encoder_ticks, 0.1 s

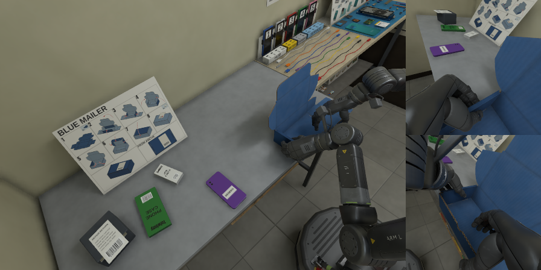R joints 35 39 -55 118 43 -66 32, 381 -64 863, -15 15 -98, 83 56 -4, 70, tips 15 4 124, 21 89 125, 4 89 125, -14 92 122, -27 90 109. L joints 11 7 -42 108 -34 -93 130, 452 93 843, 64 -26 -72, -24 -96 13, 6, tips 17 -30 124, 21 -53 125, 3 -50 125, -12 -49 121, -28 -49 109. Torso joints 338. Base. Camera 177 598 1575, 57 -31 -76, -62 -78 -14
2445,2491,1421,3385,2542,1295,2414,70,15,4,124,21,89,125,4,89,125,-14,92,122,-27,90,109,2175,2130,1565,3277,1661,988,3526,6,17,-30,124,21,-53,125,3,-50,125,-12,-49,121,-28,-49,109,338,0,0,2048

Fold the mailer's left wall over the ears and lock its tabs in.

2472,2490,1418,3447,2480,1249,2425,70,15,5,125,21,89,125,4,88,125,-12,90,121,-27,92,109,2174,2131,1566,3278,1662,990,3527,0,19,-38,122,20,-51,125,4,-44,123,-13,-49,121,-28,-50,109,338,0,0,2048
